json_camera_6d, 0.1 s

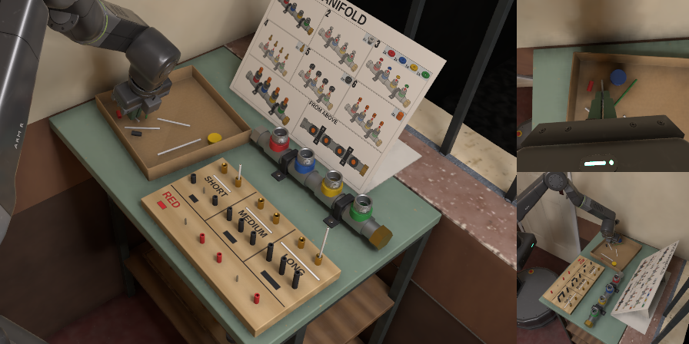R -268 -128 1267, -35 37 86, 74 -45 50, 3. Base. Camera 855, 7 -69 -72
{"arm": {"position": [-0.268, -0.128, 1.267], "rotation": [-0.572, -0.812, 0.118, 0.740, -0.449, 0.501], "gripper": 0.003}, "base": [0.000, 0.000, 0.000]}

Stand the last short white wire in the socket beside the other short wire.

{"arm": {"position": [-0.268, -0.131, 1.264], "rotation": [-0.582, -0.803, 0.131, 0.738, -0.453, 0.501], "gripper": 0.000}, "base": [0.000, 0.000, 0.000]}
